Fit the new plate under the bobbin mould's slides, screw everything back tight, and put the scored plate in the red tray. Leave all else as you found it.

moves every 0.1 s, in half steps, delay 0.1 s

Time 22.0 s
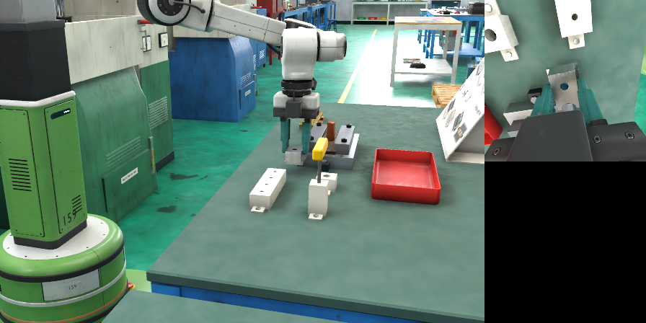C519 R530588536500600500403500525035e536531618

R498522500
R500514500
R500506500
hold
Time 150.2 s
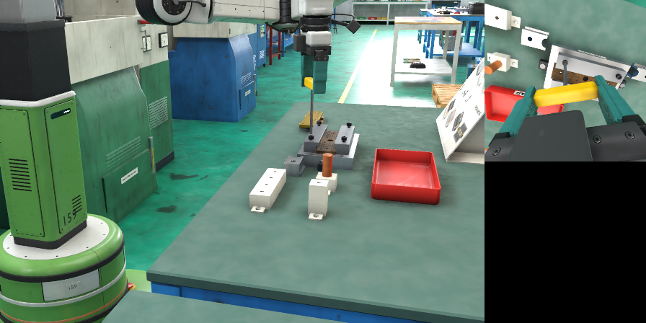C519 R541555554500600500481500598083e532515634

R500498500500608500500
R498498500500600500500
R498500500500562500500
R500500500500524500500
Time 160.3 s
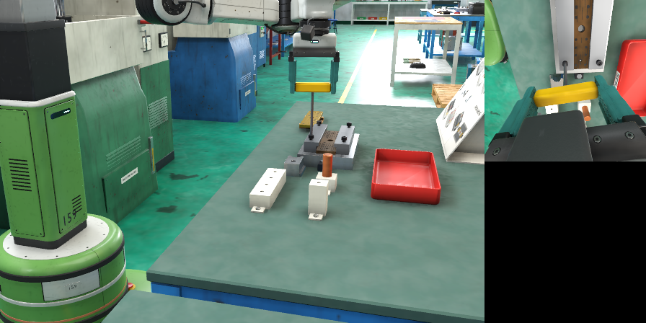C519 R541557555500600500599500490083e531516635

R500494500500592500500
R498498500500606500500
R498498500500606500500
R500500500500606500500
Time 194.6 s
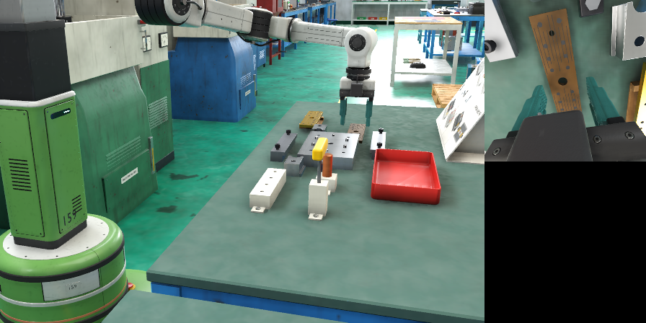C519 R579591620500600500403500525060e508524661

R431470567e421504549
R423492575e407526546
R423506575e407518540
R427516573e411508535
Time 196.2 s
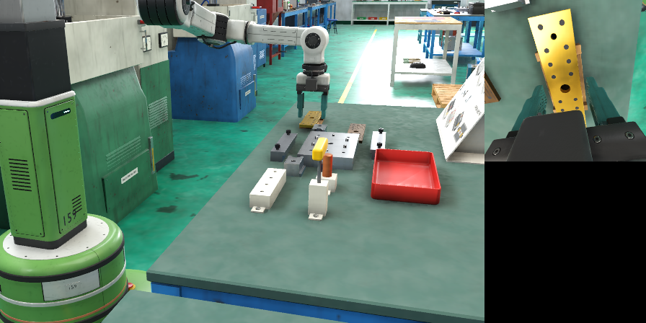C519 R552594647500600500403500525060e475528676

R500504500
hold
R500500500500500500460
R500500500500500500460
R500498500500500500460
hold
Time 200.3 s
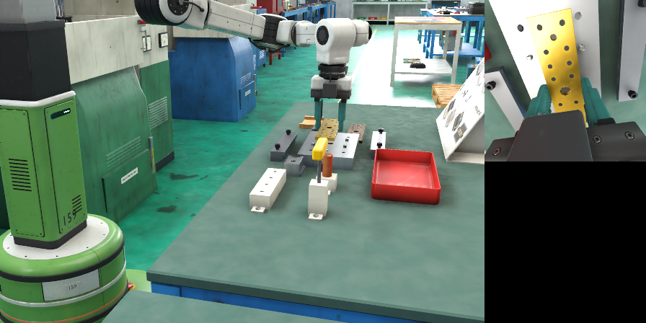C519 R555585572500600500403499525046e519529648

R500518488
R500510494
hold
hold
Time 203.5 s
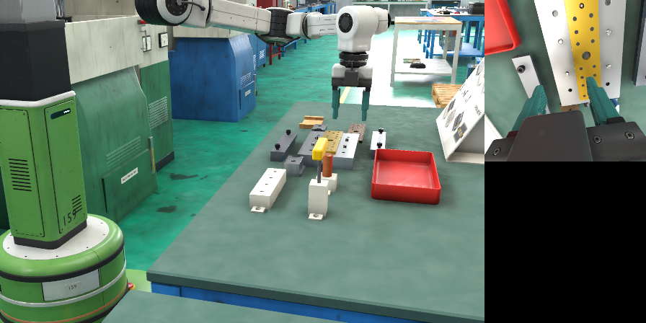C519 R569577574499600500403499525059e524524643

R584522527
R570528525
R544534517
R522536506
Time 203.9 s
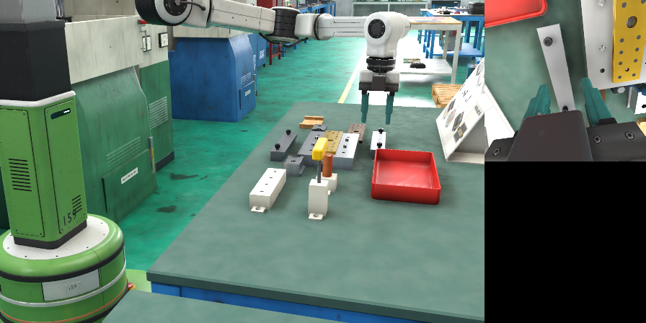C519 R585581579499600500403499525048e528524638

R508524502
hold
hold
hold
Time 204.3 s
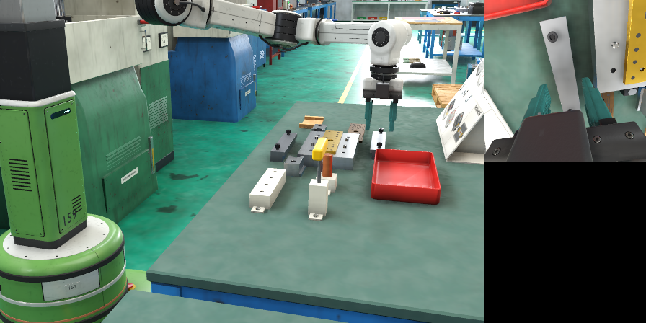C519 R588586580500600500403500525048e528526637

R498516498
R498532498
R500536498
R500532500e498510498
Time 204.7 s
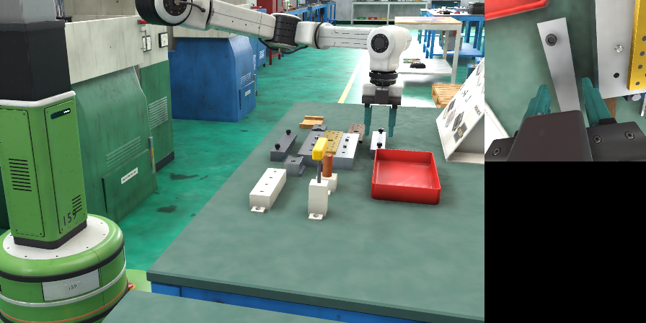C519 R587590580500600500403500525048e528528637

R498532500
R500526500
R500516500
hold
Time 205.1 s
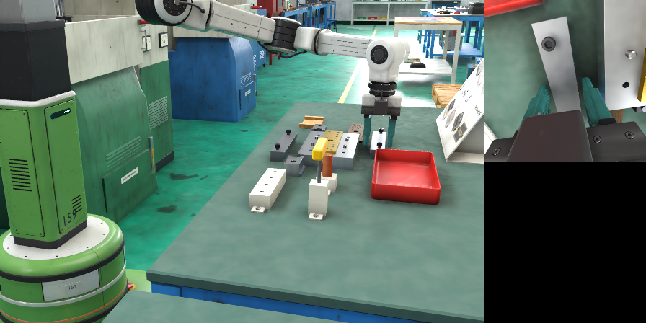C519 R588597579500600500403500525048e527531636

hold
R500498500500500500460
R500498500500500500460
R500500500500500500460
hold
R498500500500500500460
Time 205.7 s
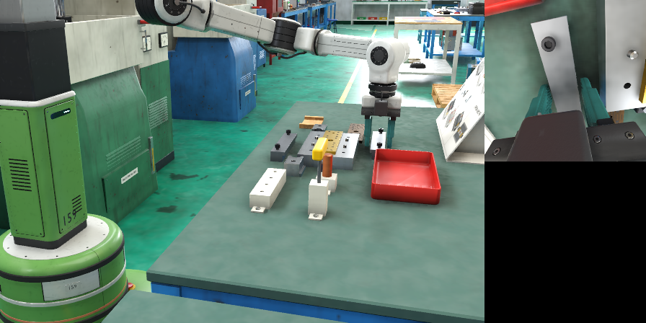C519 R588597580500600500403500525040e527531636

R498498500500500500464
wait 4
R500488500
R498478500
R500458500
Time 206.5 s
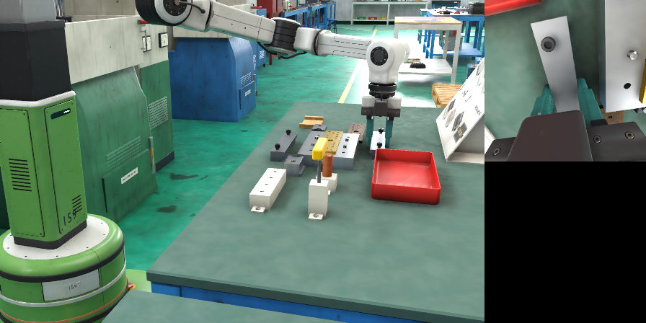C519 R587597580500600500403500525035e527531636

R500446500
R502436500
R500442500
R500462500
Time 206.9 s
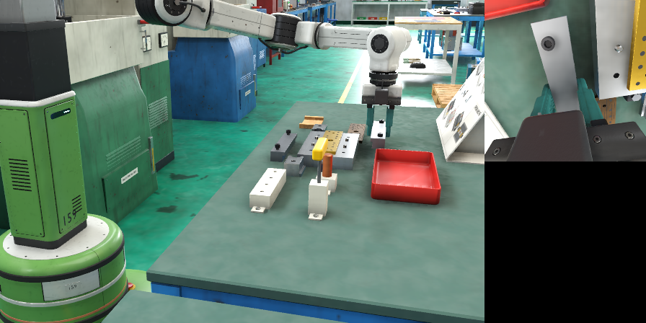C519 R587588580499600500403499525035e528527637

hold
hold
hold
hold
R482490490e498492506
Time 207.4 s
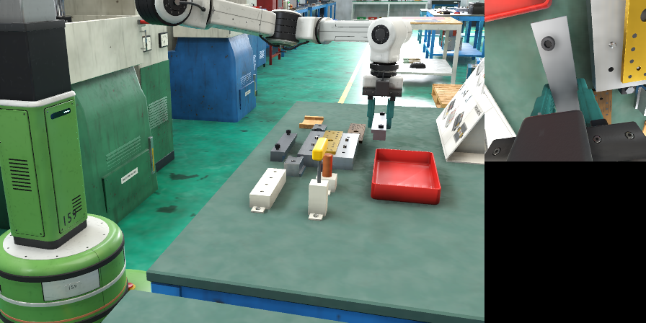C519 R587584580500600500403500525035e528526637

R460486477e494498510
R439484465e490502514
R427484459e492506510
R421486455e494504508
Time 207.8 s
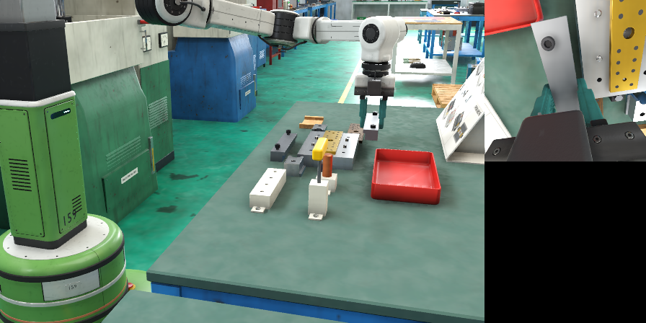C519 R582584577500600500403500525035e527526639

R425492459e496506504
R448504471e496510502
R474516486e496514500
R490514496e498510498
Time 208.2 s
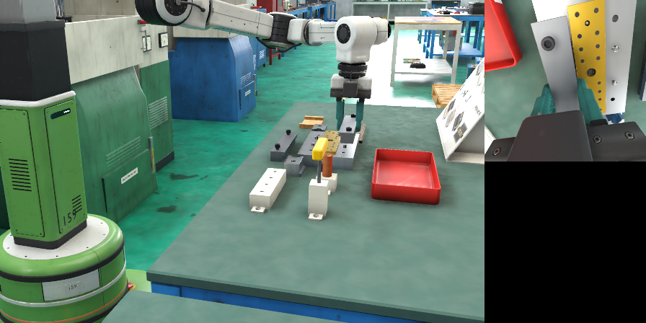C519 R565583567500600500403500525035e526528640

R496506498e498506500
Re500498500
hold
hold
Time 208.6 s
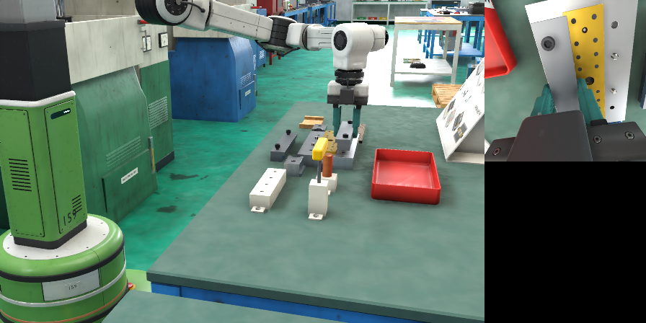C519 R564587567500600500403500525035e525530640

hold
R498492500
R498494500
R498500502
R498504502
R498504500
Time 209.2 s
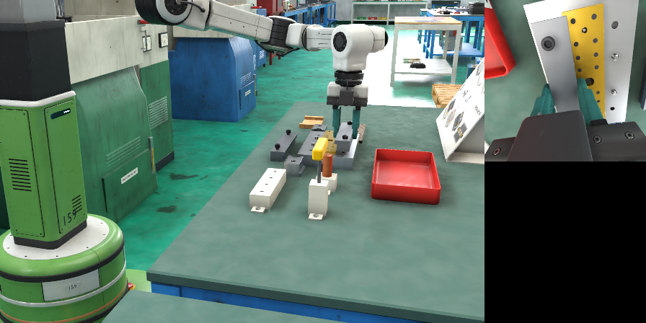C519 R564587567500600500403500525035e525530640

R498506500
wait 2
R500502500500500500514
R500502500500500500513
hold
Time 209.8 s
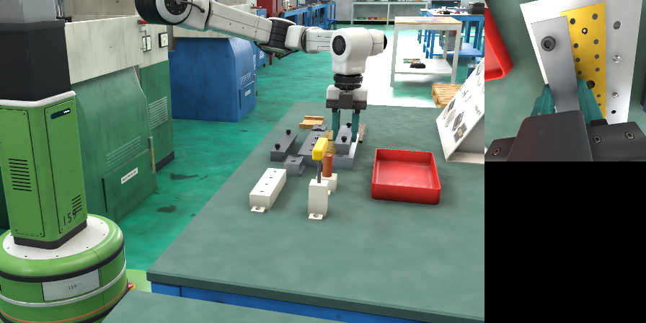C519 R563589567500600500403500525035e525532640

hold
hold
hold
hold
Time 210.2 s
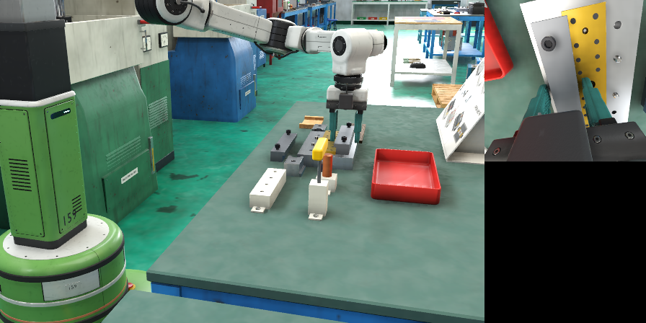C519 R563590567500600500403500525048e525532640

hold
R498476500
R496450500e506470506
R486428504e504458514
R468422507
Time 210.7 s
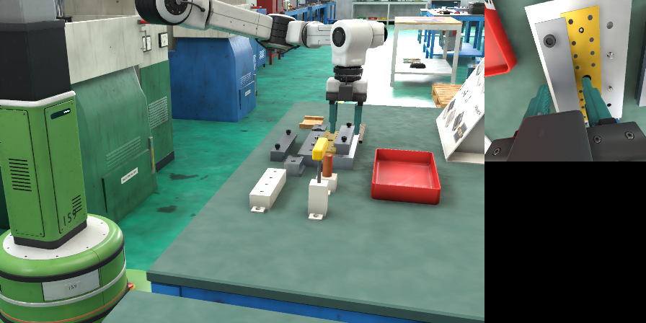C519 R563583567500600500403500525048e525529640

R438442515
R410476522
R398508526e455516547
R396528526e451524545
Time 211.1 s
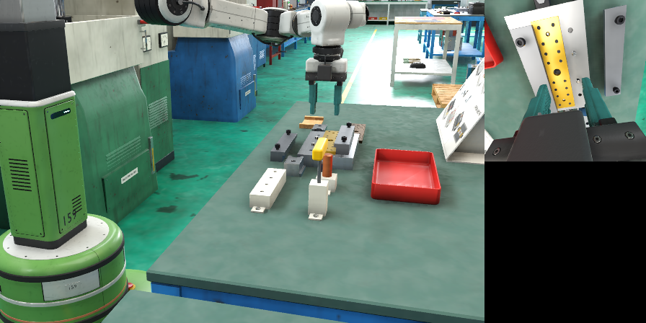C519 R548573571500600500403500525048e522525647

R404538524e451530539
R416540521e455532531
R442542513
R470540505
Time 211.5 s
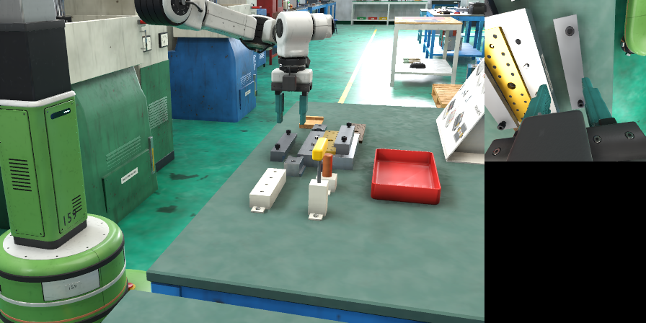C519 R529581576500600500403500525048e511530655

R488526502
hold
hold
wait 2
R502516500
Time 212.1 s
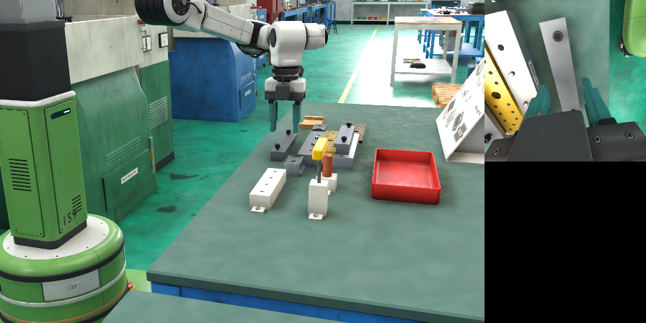C519 R526586576500600500403500525048e508534657

R502532500
R500536500
R500534500
R500530500
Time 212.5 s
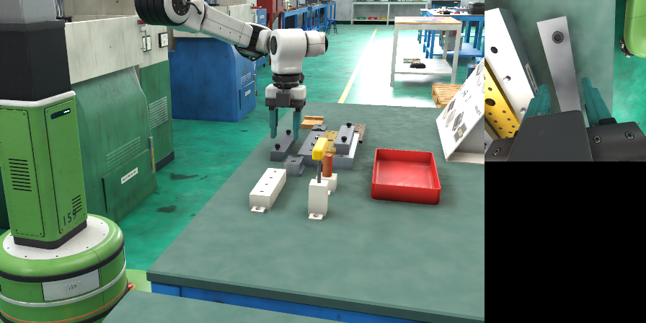C519 R527590576500600500403500525048e507537656

R500526500
R498516500
hold
hold
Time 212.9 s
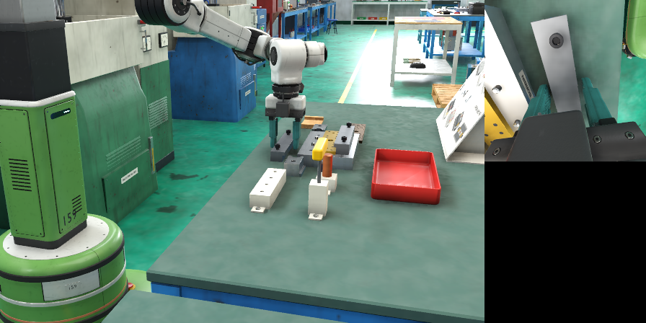C519 R527597576500600500403500525048e506540656

R500498498500500500460
R500498498500500500460
R500500500500500500460
hold
